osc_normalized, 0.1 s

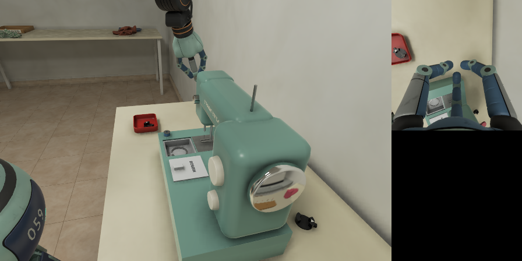R 522 363 216, 33 23 -91, 75 -65 11, 18, tips 0 -17 147, 15 9 147, -15 9 146. Base. Camera 293 -342 447, 27 81 -52, 95 -30 2

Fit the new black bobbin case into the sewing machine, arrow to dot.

[0.145, -0.084, 0.025, 0.064, -0.024, -0.140, 0.74, 0.000, 0.000, 0.000, 0.000, 0.000, 0.000, 0.000, 0.000, 0.000, 0.000, 0.000, 0.000]
